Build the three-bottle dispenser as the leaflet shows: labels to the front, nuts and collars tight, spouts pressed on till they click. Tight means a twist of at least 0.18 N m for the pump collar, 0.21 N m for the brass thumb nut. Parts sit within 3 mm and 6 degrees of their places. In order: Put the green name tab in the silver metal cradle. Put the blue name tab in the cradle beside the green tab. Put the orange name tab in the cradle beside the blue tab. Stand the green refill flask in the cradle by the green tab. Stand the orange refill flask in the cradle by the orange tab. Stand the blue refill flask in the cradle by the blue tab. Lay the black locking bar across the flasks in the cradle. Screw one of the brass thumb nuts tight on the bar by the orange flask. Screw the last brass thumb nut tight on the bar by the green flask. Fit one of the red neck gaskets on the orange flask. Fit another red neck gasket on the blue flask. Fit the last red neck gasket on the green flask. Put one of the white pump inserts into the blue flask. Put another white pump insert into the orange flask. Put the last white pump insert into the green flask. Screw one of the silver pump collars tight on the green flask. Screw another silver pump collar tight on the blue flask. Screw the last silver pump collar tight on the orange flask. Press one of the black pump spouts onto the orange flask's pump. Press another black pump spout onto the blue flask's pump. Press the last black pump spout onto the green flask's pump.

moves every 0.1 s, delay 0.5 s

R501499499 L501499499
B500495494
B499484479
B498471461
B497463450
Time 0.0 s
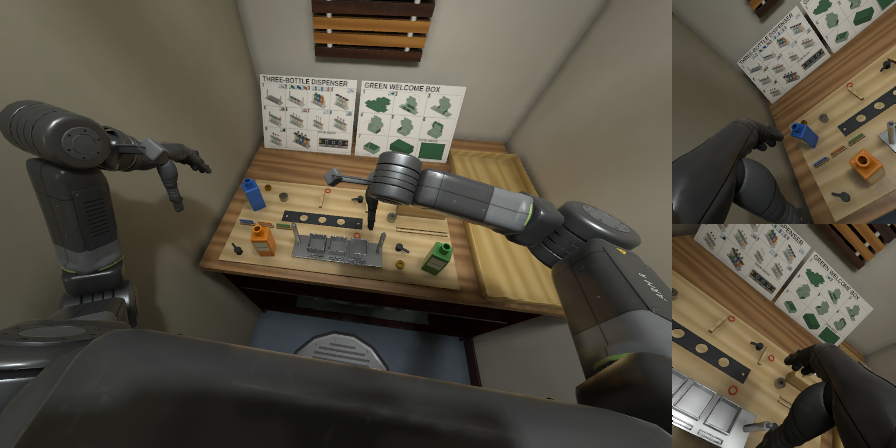C555 R524611339500600500515500599096t515488623i521606624m504606625r487607622l472604602e596576294 L420592338500600500485500401096t515512623i521394624m504394625r487393622l472396602e395606274

B497460447
B497466455
B498478471
hold
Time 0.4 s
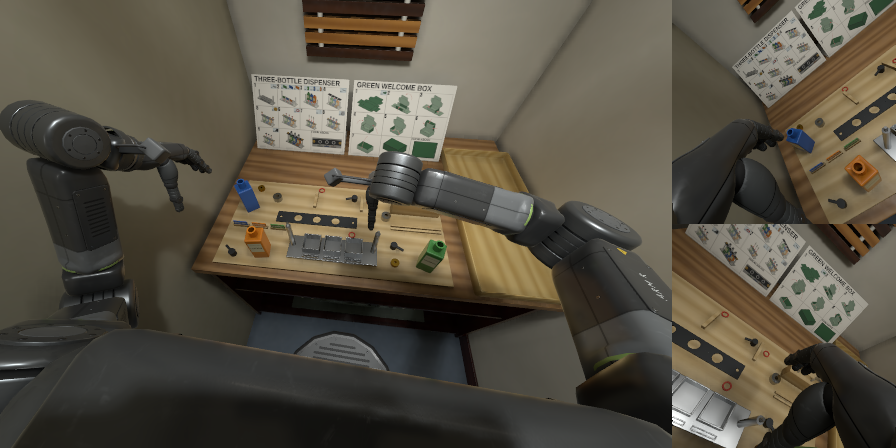C555 R525611339501600500515500599096t515488623i521606624m504606625r487607622l472604602e599576293 L421592338501600500485500401096t515512623i521394624m504394625r487393622l472396602e398606274

hold
hold
hold
hold
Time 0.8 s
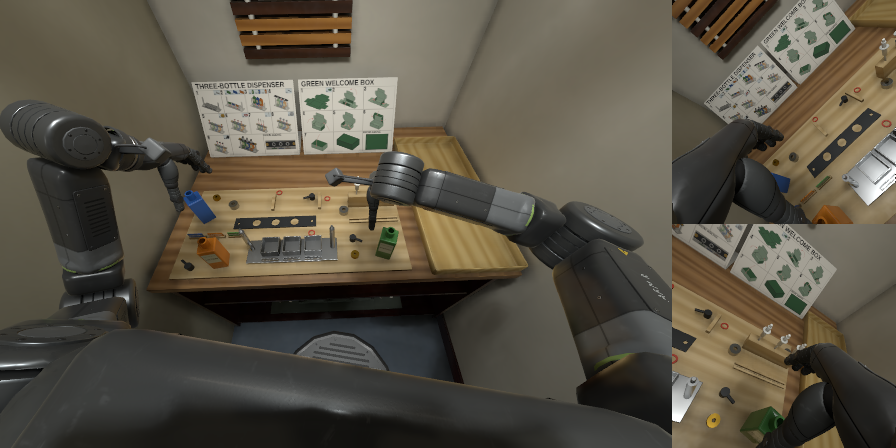C555 R523611339499600500515500599096t515488623i521606624m504606625r487607622l472604602e592576294 L419591338499600500485500401096t515512623i521394624m504394625r487393622l472396602e391606274

hold
hold
hold
hold
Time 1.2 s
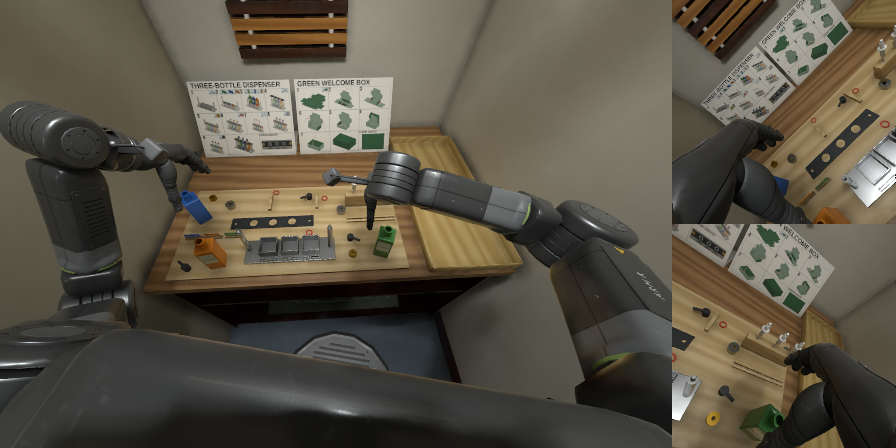C555 R524611339501600500515500599096t515488623i521606624m504606625r487607622l472604602e597576293 L420592338501600500485500401096t515512623i521394624m504394625r487393622l472396602e397606274

hold
hold
hold
Li501500500m501500500r500516501l500505502
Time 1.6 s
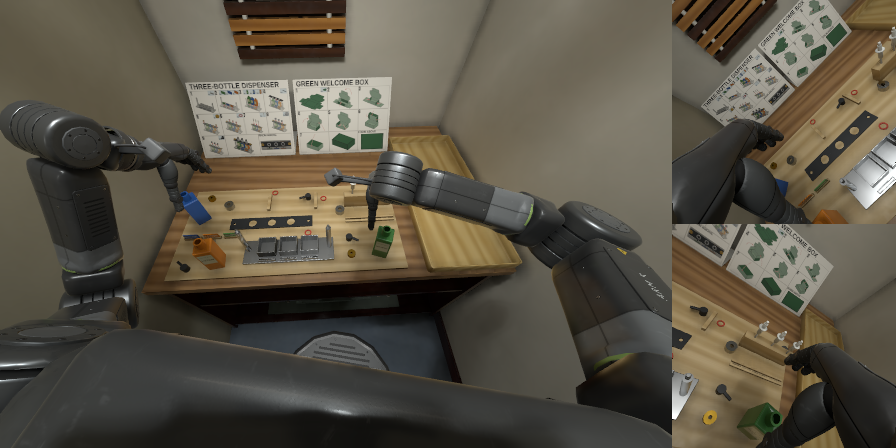C555 R524611339500600500515500599096t515488623i521606624m504606625r487607622l472604602e595576294 L420592338500600500485500401096t515512623i521394624m504394625r487393622l472396602e395606274

Li502500500r500543492l502529507
Li502500500m502500500r502562465l506558491
Lr503547448l507558463
Ll505531455
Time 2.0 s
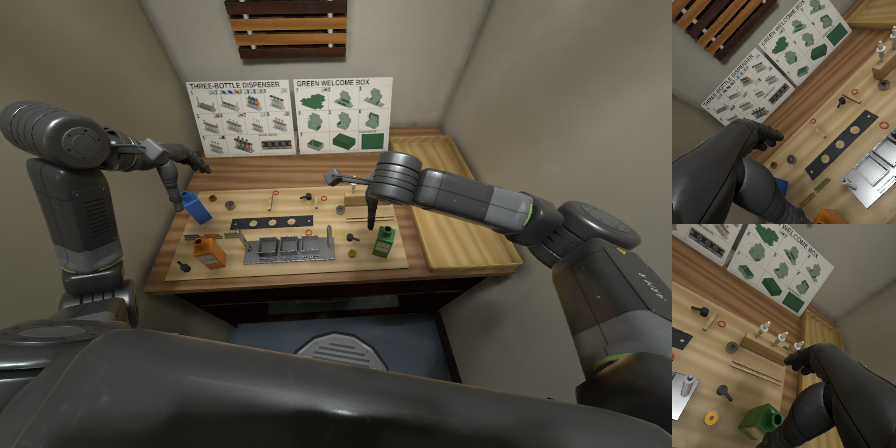C555 R524611339500600500515500599096t515488623i521606624m504606625r487607622l472604602e596576294 L420592338500600500485500401096t515512623i521394624m504394625r487393622l472396602e395606274

Lr501503481l501506468
hold
Lt500499500i500505501m500502500r500499496l500500495
L500502500t500493501i500510501m500507500l500500498
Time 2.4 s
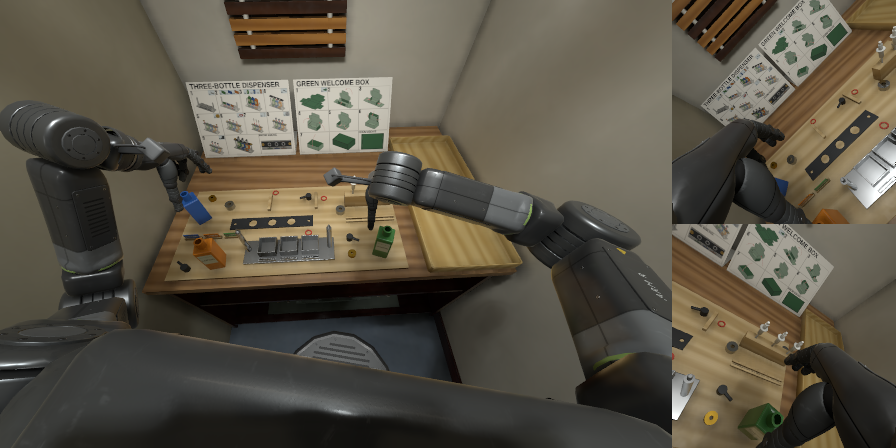C555 R524611339500600500515500599096t515488623i521606624m504606625r487607622l472604602e596576294 L420592338500600500485500401096t515512623i523394624m506394625r489458588l478455593e395606274

L499505501500499500500t500488501i501514501m500512500e495500492
L499511502t500485501i501512500m500512500e490498485
L498516503500498500500t500487500i500511500m500512500e487497480
L497522504500498500500t500487500i500511500m500512500e488499477
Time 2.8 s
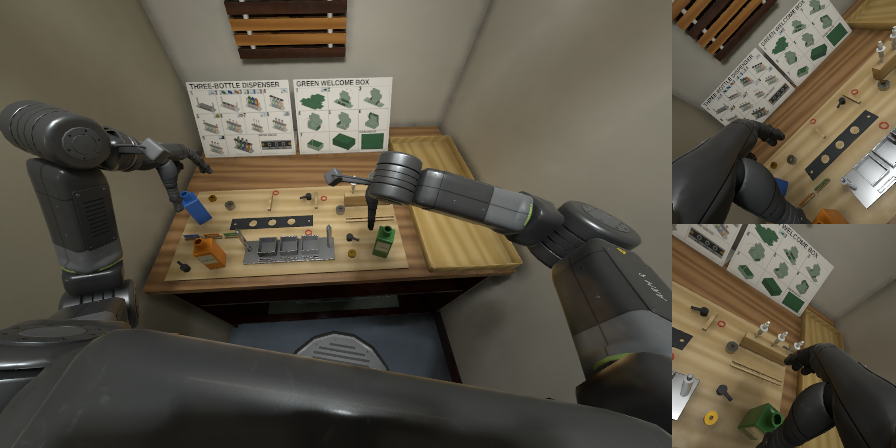C555 R524611339500600500515500599096t515488623i521606624m504606625r487607622l472604602e596576294 L420592338500600500485500401096t515512623i523396625m506394625r490460569l479461561e395606274

L496527505501497500500t500486500i500512500m500512500e495504479
L496531507501497500500t500487500i500511500m500512500
L496534507500496500500t500490500i500512500m500512500
L495536508500496500500t500491500i500513500m500512500
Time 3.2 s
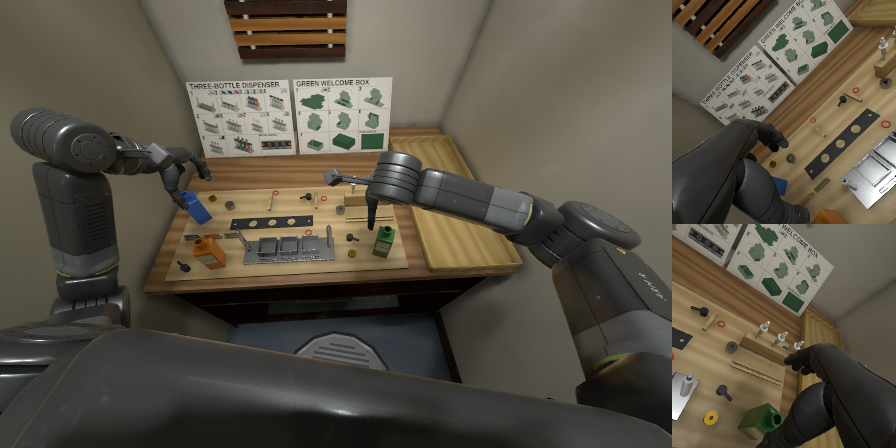C555 R524611339500600500515500599096t515488623i521606624m504606625r487607622l472604602e596576294 L419596339500600499487499401071t515496624i524413626m506409625r490460567l479461560e392605269

L494537508500496501500t500491500i500506500m500512500
L494536508501497501500t500490500i500506500m500505500
L495535507501497500500t500497500m500505500
L495537507501496500500t500496500m500503500
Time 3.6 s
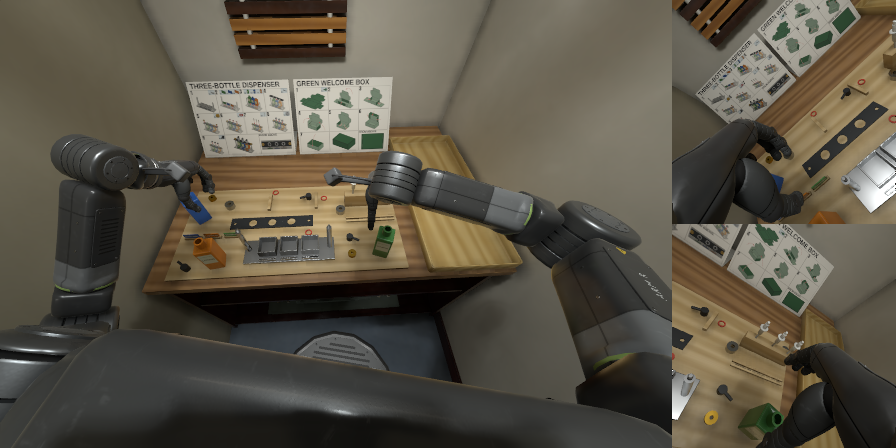C555 R524611339500600500515500599096t515488623i521606624m504606625r487607622l472604602e596576294 L417609342501600499491500400040t515481624i524427626m506424625r490460567l479461560e392608262

L495536508500496501500t500497499i499503499m500504499r500500499
L495536508500496500500t500499500i500501500m500501500
L495536508500496500500t500499500
L495533507501497500500i500499500
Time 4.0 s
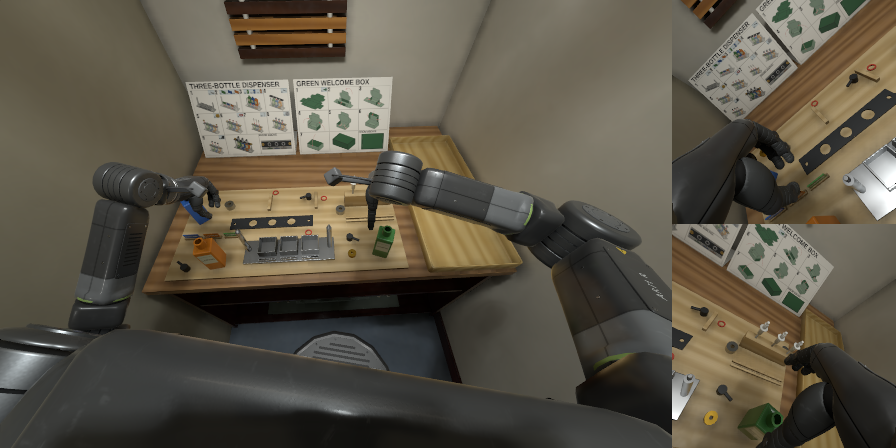C555 R524611339500600500515500599096t515488623i521606624m504606625r487607622l472604602e596576294 L414625346500600500496500400020t515471625i524437626m506435625r490460567l479461560e395613255

L496530506501497501500
L497526505
L498522504500498500500
L499516502
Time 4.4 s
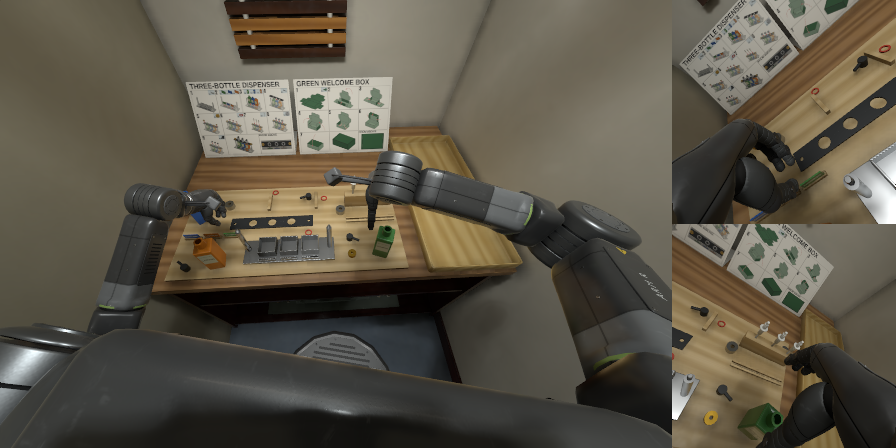C555 R524611339500600500515500599096t515488623i521606624m504606625r487607622l472604602e596576294 L412640349501600499502499400016t515469624i524438626m506437625r490460566l479461560e400617252

L499511501
L500506500
hold
hold
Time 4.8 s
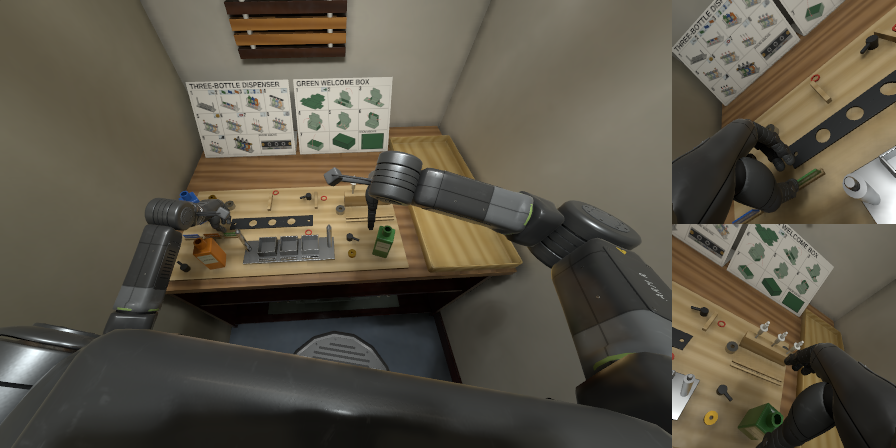C555 R524611339500600500515500599096t515488623i521606624m504606625r487607622l472604602e596576294 L410652352500600499505499400016t515468624i523438625m506437625r490460566l479461560e403619252

hold
hold
hold
L501497499
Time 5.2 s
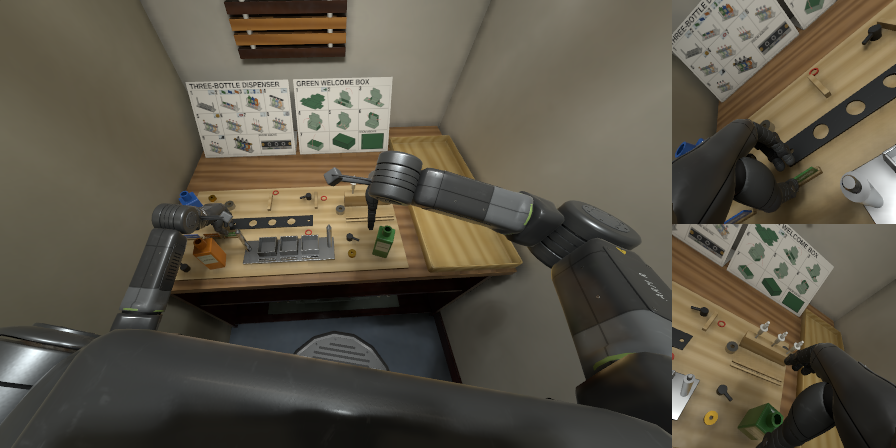C555 R524611339500600500515500599096t515488623i521606624m504606625r487607622l472604602e596576294 L410655352500600499505499400016t515468624i523438625m506437625r490460566l479461560e404620251

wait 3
L501505499
L501510500
L501513500
L501511500501500501500
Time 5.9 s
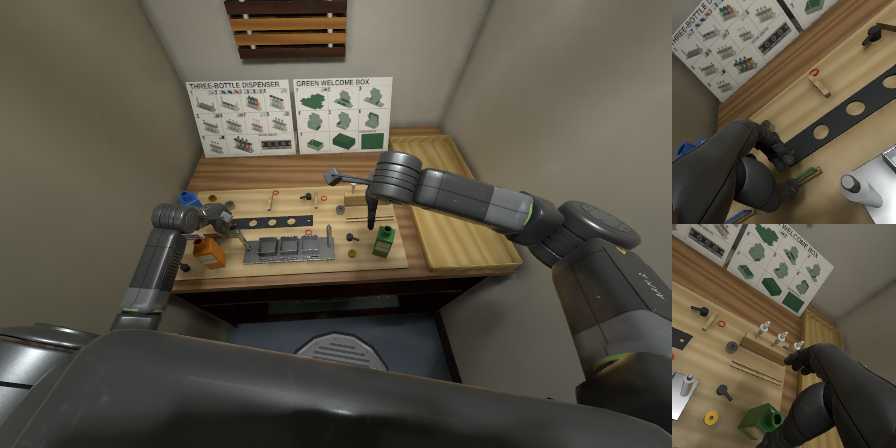C555 R524611339500600500515500599096t515488623i521606624m504606625r487607622l472604602e596576294 L410655352500600500505500400016t515468624i523438625m506437625r490460566l479461560e404619251

L501509499
L501506499t500497500i500502500m500503500
L501503499t500495500i500505500m500505500
L501502499t500495500m500505500
Lt500495500i500505500m500506500
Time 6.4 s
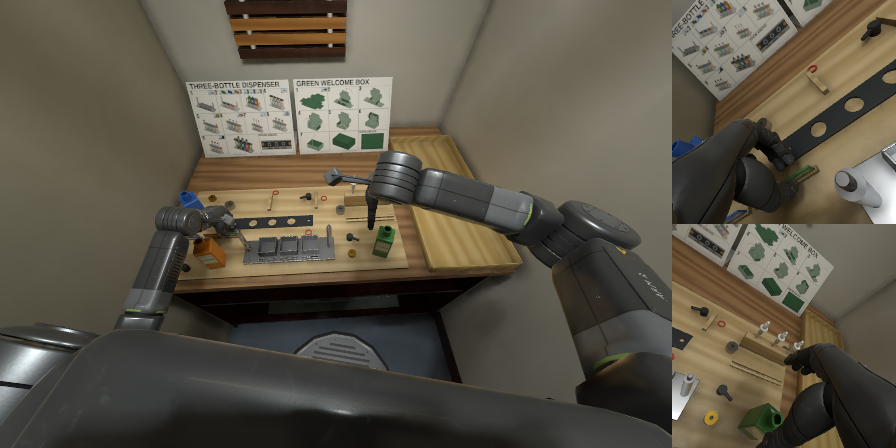C555 R524611339500600500515500599096t515488623i521606624m504606625r487607622l472604602e596576294 L410659352500600499505499400016t515468624i523438625m506437625r490460566l479461560e405620251

Lt500496500i500505500m500505500
Lt500496500i500505500m500506500
Lt500495500i500505500
Lt500495498i500502499m500502498
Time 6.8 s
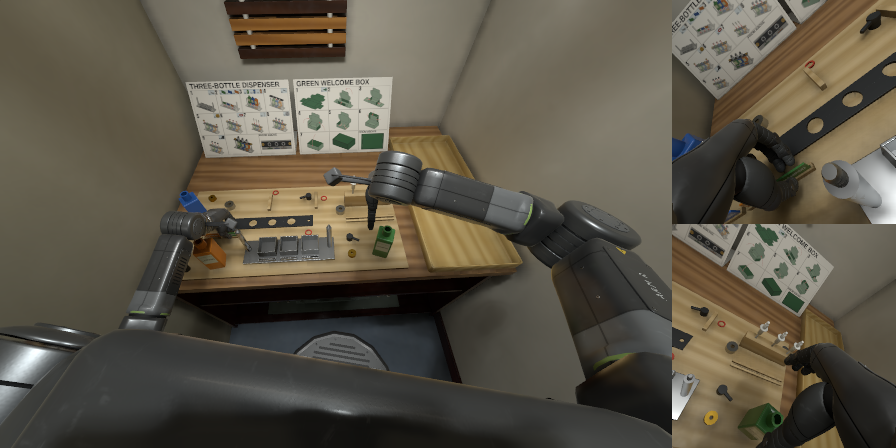C555 R524611339500600500515500599096t515488623i521606624m504606625r487607622l472604602e596576294 L410662352500600500505500400009t515465624i523441625m506441626r490460566l479461560e406621250

Lt501490496i499504498m500504497r500500498l500499498
Lt501485494i498506497m500507496r500500497l501500497
Lr500500497l501499497
L501497499i498507497m499508496r500500497l501499498
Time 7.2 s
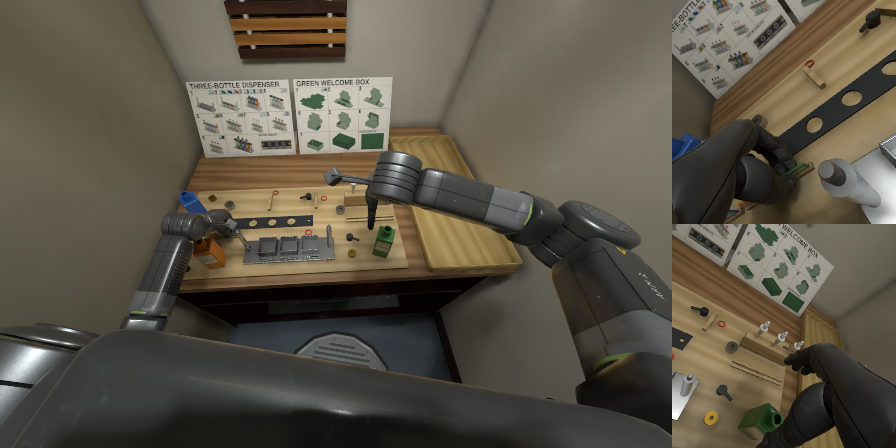C555 R524611339500600500515500599096t515488623i521606624m504606625r487607622l472604602e596576294 L410662352500600500505500400001t515462625i524446626m506446626r490460566l479461560e406621250

L501488499r500500497l501500498
L501476499r500500497l500500498
L501461499
L502450499t502486495r500499497l500500498
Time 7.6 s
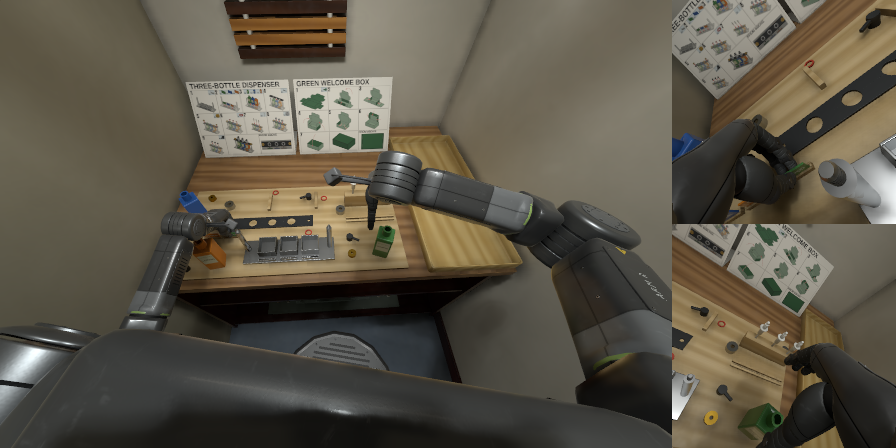C555 R524611339500600500515500599096t515488623i521606624m504606625r487607622l472604602e596576294 L410662352500600500505500400000t515460624i524446625m507446625r490460563l479461557e406621250

L503444498
L506441496l500499498e491491515
L509440493501500500500r499499498
L515443490
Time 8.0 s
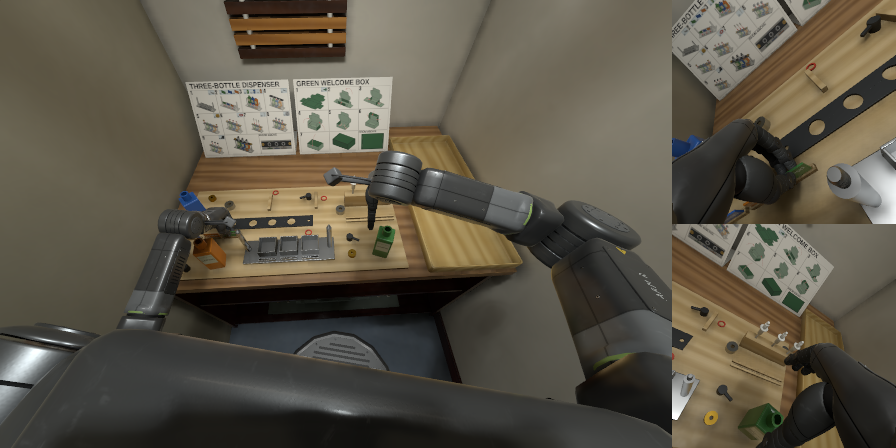C555 R524611339500600500515500599096t515488623i521606624m504606625r487607622l472604602e596576294 L410656352500600500505500400000t515460624i523446625m506447625r490460560l479460554e403619251

L525451482502500500500
L536463474504500500500r500498499l500499499
L546488468505500500500
L548513466505500500500
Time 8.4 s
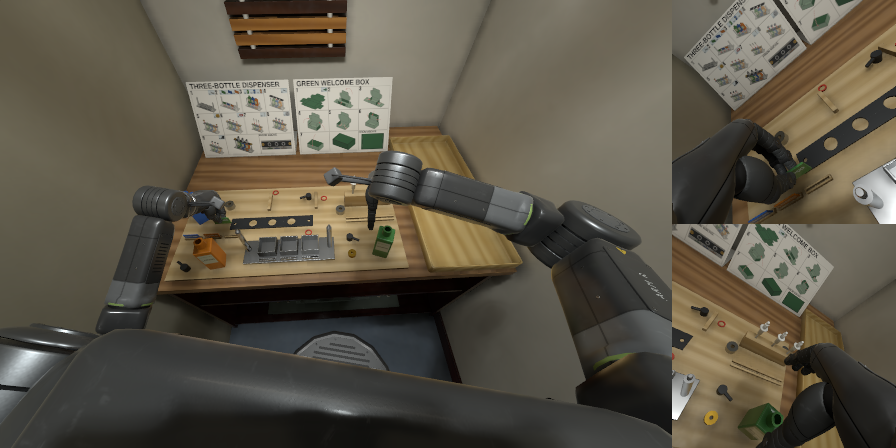C555 R524611339500600500515500599096t515488623i521606624m504606625r487607622l472604602e596576294 L411634351499600501506501400000t515460624i523446625m506447625r490459558l479459552e400616256

L545531468504500500500
L538540472504500500500
L529546479503500499500
L521549485502500499500
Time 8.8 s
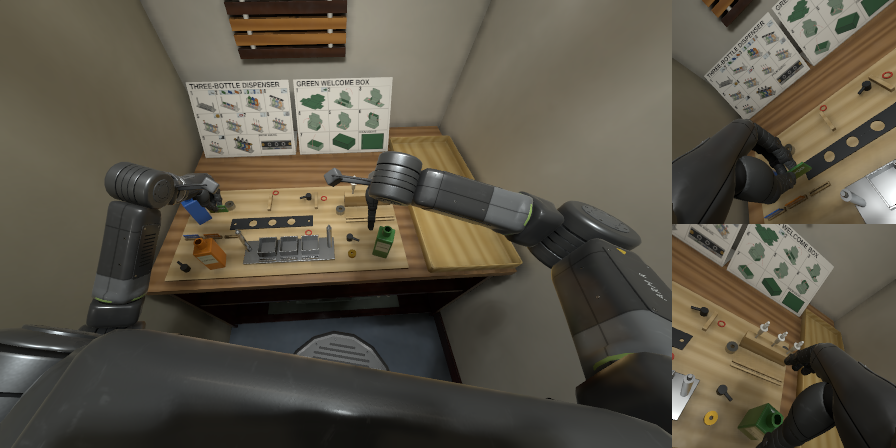C555 R524611339500600500515500599096t515488623i521606624m504606625r487607622l472604602e596576293 L422616343499600506506506400000t515460624i523446625m506447625r490457556l478458551e400617257

L514550490501500500500
L509549494
L505540497
L502530498501500500500
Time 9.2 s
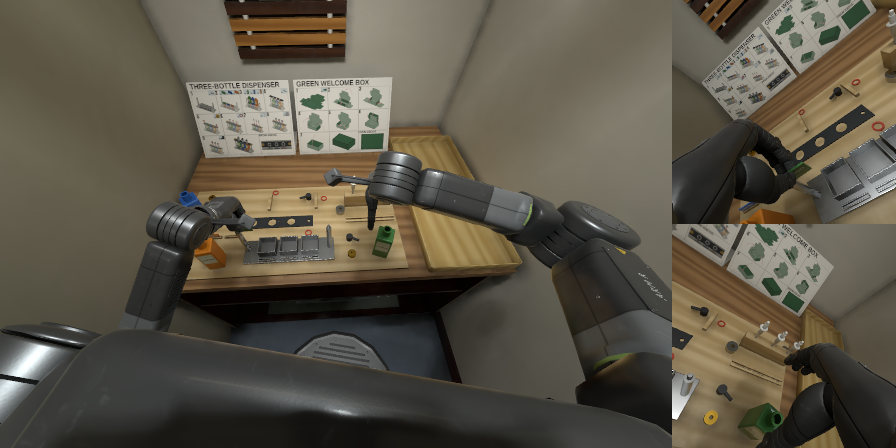C555 R524611339500600500515500599096t515488623i521606624m504606625r487607622l472604602e596576294 L439630331499599512506512401000t515460624i523446625m506447625r490457556l478458551e409623238

L501516499
hold
hold
hold
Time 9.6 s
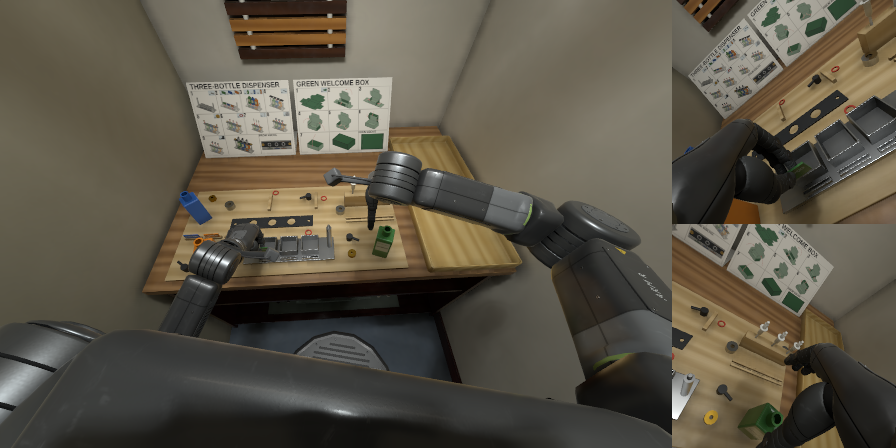C555 R524611339500600500515500599096t515488623i521606624m504606625r487607622l472604602e596576294 L444650328499599513506513401000t515460624i523446625m506447625r490457556l478458551e415624227

hold
hold
L499499501
hold
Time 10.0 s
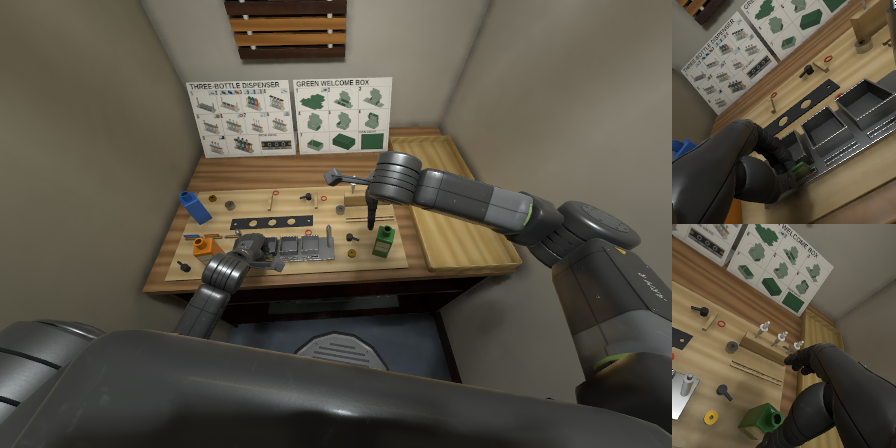C555 R524611339500600500515500599096t515488623i521606624m504606625r487607622l472604602e596576294 L445656327499599514506514401000t515460624i523446625m506447625r490457556l478458551e416624225

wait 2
L502501500502500503500
L503503499505501508500
L503504498506501509500
L502503498
